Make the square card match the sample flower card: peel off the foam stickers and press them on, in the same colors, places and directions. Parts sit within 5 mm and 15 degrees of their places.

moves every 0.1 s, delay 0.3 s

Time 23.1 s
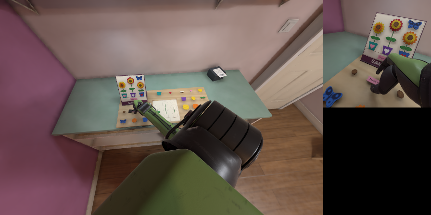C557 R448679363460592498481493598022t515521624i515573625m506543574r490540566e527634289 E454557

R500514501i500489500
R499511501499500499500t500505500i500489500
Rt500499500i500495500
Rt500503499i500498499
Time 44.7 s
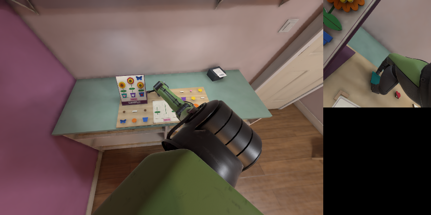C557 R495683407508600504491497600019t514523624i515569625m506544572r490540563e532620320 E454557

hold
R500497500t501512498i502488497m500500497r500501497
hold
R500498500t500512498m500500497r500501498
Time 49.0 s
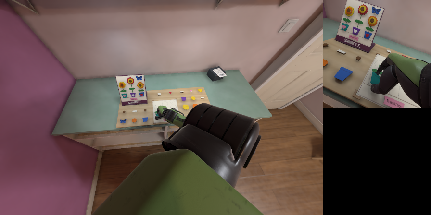C557 R494682352469595500491497600020t514522624i515570626m507544569r490541561e570623283 E454557

R500490495i500505500m500500501r500500501
R501492496500499500500t501498500m500500503r500499502
R500497498m500499504r500499503
Rm500500504r500499503
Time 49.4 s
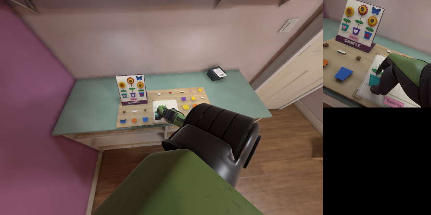C557 R494681351469595500490497599025t514519624i515573626m507544569r490541561e571622283 E454557

hold
R500501498500500499500
R500503489496501494500r500500501
R499505482493501490500
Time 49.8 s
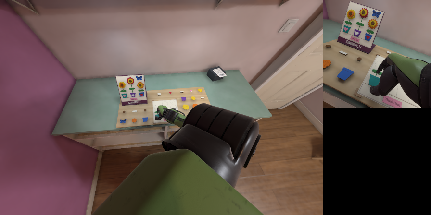C557 R494679350469595500490496599028t515517624i515576626m507543573r490540564e572622283 E454557

R498508486494501492500
R499511494
R500508499499500499500
R501507499
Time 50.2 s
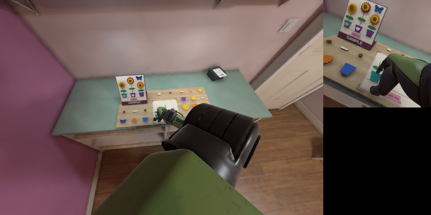C557 R495681346476597495490502600028t515517624i515576626m507544574r490540566e569624280 E454557

hold
hold
R500498497499500500500t500496500i499507500
R502490499501499499500t500495500i499509500
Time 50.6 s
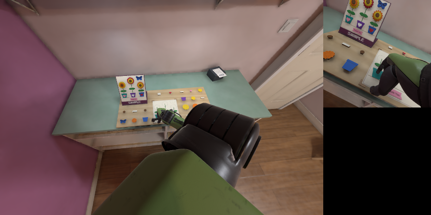C557 R494682345479598494490504599028t515517624i516575625m507544574r490540566e567625280 E454557

R508485507503497496500i499506500
R517487515505495492500i500501500
R525491523506494488500
R530494529506494486500
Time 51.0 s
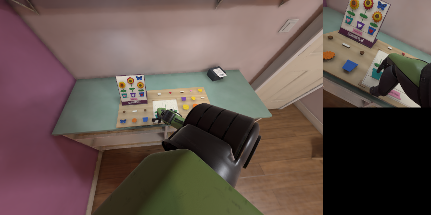C557 R495680345480598494490504599033t515514624i515581625m507544574r490540566e569624280 E454557

R533497532506496485500
R535499533505497485500
R535499534504499485500
R535499535504500486500
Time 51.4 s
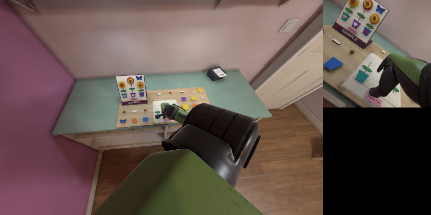C557 R505676354496600502482498598036t515512624i515582625m507544574r490540566e575618290 E454557

R535499535504501486500
R536499535503502487500
R537499535503503488500
R536500535502504490500
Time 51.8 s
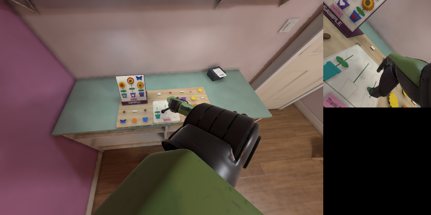C557 R521676369517598508479496598036t515512624i515582625m507544574r490540566e578612300 E454557

R532502530502505492500
R527504525501505495500
R520506518501504497500
R514506513500504499500
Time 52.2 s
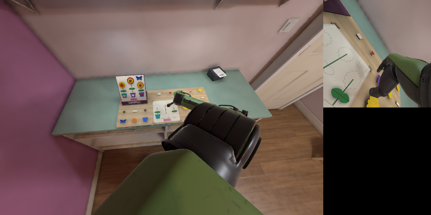C557 R537676384535593510482496598036t515512624i515582625m507544574r490540566e578608307 E454557

R507504506
R502501502
hold
hold
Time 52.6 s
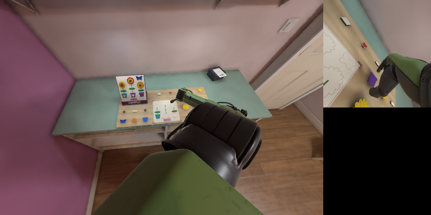C557 R547679392540591508489496599036t515512624i515582625m507544574r490540566e575609310 E454557

hold
hold
R500507500499501501500t500509500i500491500
R500514500499501502500t500513500i500488500
R500511500499501501500i500488500
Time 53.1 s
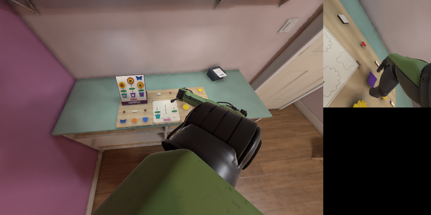C557 R547680393540591508490496599036t515512624i515582625m507544574r490540566e574609310 E454557

Rt501502500i501497500
R500500500500500500500t502505499i501494499m500499499r500500498
Rt502510498i501489498m500500497r500500497
Rt502512497i501488497r500500497
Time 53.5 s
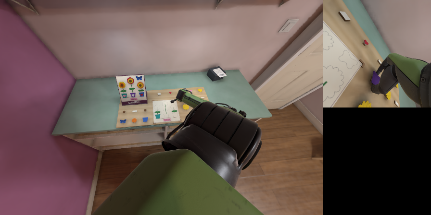C557 R547683393539592506491497600021t514522624i515571626m507544574r490540566e572611310 E454557

Rt502512498m500500497r500500497
Rt502507499i501493499m500500497r500500497
R500499500t502505499i501495499m500500497r500500497
R500498500m500500497r500501497
R500497500t501506499m500500497
R500497500r500501499
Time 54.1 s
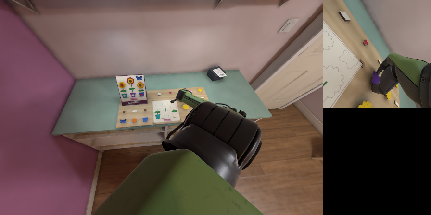C557 R547683393539592506491497600019t514523624i515570625m507544570r490540561e572611310 E454557

R500497500i500494499r500501499
R499497500t500508499i500492499m500501499
R500497500500499500500t500506499i500494499m500501499r500501499
R500495500501499499500
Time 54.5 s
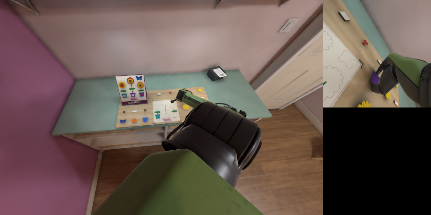C557 R547683393539592506491497600019t515523624i516570625m507544566r490541559e573610310 E454557

R500493500
R499490499501499499500m500499501
R499489499501499499500i501494499r500500501
R500493499
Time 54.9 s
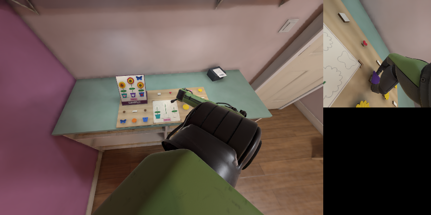C557 R547681393539592507490496599020t515523624i515570625m507545565r490542558e574610310 E454557

R500498500500500499500
hold
hold
R496498495500499501500t499505499i501495499
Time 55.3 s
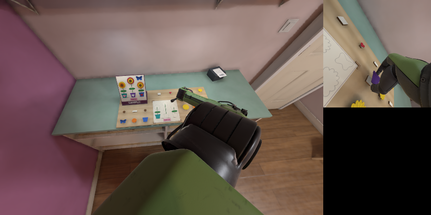C557 R547678393540591509489495599019t515523624i515570625m507544566r490542558e576607311 E454557

R491496489501497503500t499504499i501496499m500500501r500499501
R487495484501496504500
R483496479500495506500m500500502r500499501
R477498473500494509500t501504500r500500501
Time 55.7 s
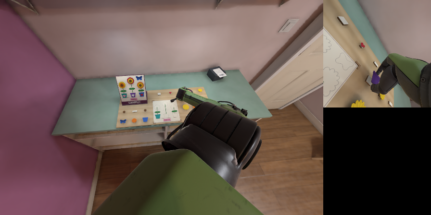C557 R547677392540591509488495599019t515523624i515570625m507544566r490542558e576607310 E454557

R472499467499494512500
R470500465498495514500
R470500464497497515500
R471501465497498516500
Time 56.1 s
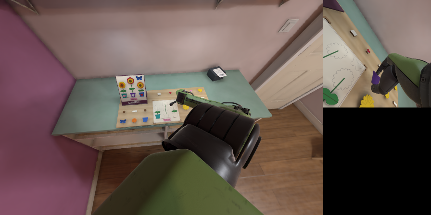C557 R539676383531594513481493598020t514522624i516570625m507544567r490541560e581605307 E454557

R472502466496499516500
R475503469495501516500
R477504472495502515500m500500501r500500501
R481507476495504514500i500497499
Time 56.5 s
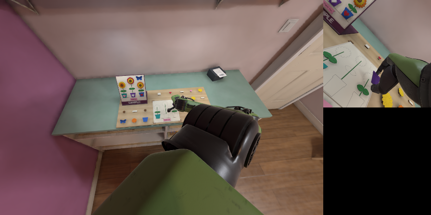C557 R525675369509599511478491597020t514522624i516570625m507544568r490542560e586604302 E454557

R486510482495505512500
R492512488496506509500
R495512492496505507500
R498508496498503504500
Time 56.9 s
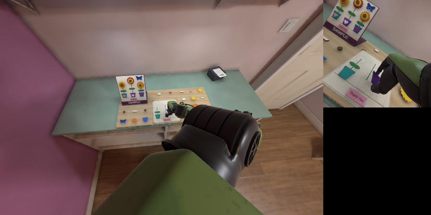C557 R514677357487599504483493598020t514522624i515570625m507544568r490542561e586607294 E454557

R500503499
hold
hold
R500501500t500502500i500498500
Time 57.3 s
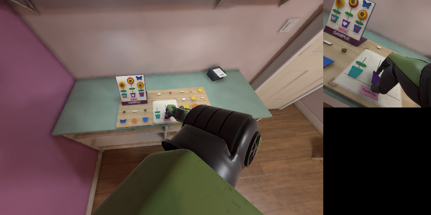C557 R512681353477597501490497599020t514523624i515570625m507544569r490542561e584611289 E454557

R499502500t500499500i500499500
R499502500t500498500i500502500
R500500500t500497500i500503500
R500495497t500495500i500504500
R500490495500499500500
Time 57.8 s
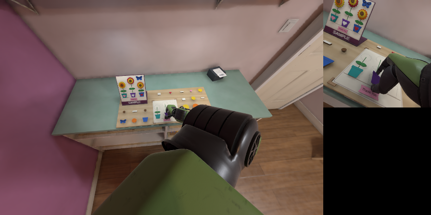C557 R511682353477597501490497599020t514522625i515571625m507544569r490542561e584611289 E454557

R500492496t500496500i500501500m500500502r500499502
Ri500501500m500500503r500499503
Rt501500500m500500504r500499504
Rt501500500
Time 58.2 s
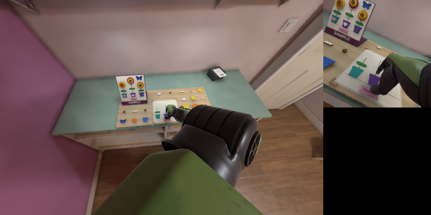C557 R511680352477597500490497599026t514518624i515575625m507544569r490542561e585610290 E454557

R500500499500500499500m500500502
R499501496499500495500r500500501
R498503492498501491500
R497503488496501489500m500500501
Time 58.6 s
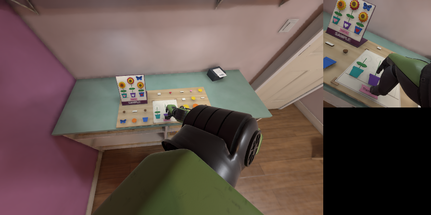C557 R512679352477597500489497599028t515517624i515576625m507544573r490540565e586609290 E454557

R497503487496501489500
R498507492496501493500
R499511497
R500508499
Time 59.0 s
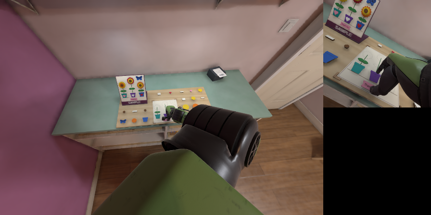C557 R511680349488599498490501600028t515517624i515576625m507544574r490540566e581614287 E454557

R501507499
Ri500501501
Ri500502501
R500505498t500496500i500508501
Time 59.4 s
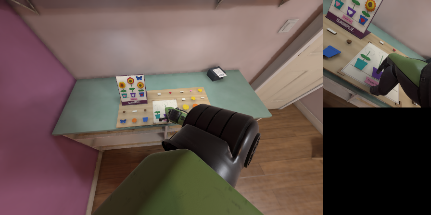C557 R511682347493600495491505599028t515517624i515575625m507544574r490540566e578617285 E454557

R500498497500500499500t500495500i500511501
R498490497501498500500i500512501
R486486498502496503500i500505500
R474487497502495506500i500498500
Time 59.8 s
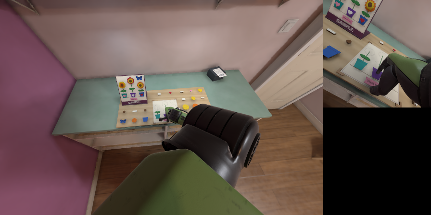C557 R511682347493600495491504599028t515516624i515574625m507544574r490540566e578617286 E454557

R461491496502495510500
R453495496502495513500
R450499497502496514500
R451501497501497513500
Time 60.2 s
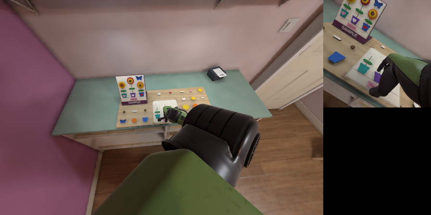C557 R505677346490599497486502599037t515512624i515584626m507544574r490540566e577618285 E454557

R456503497500498511500
R463506497500499508500
R472509498499499505500
R481509499499500503500
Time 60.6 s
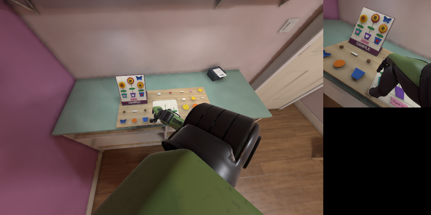C557 R484676345471596498481496598036t515512624i515582626m507544574r490540566e563627278 E454557

R491506499499500502500
hold
R500500500
hold
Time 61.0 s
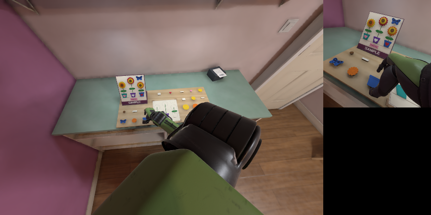C557 R471679344463593497480495598036t515512624i515582626m507544574r490540566e552632275 E454557

R500501500t500504500i500497500
R500508500499500499500t500512500i500489500
R500513500498501499500i500488500
R500509500t500507500i500492500
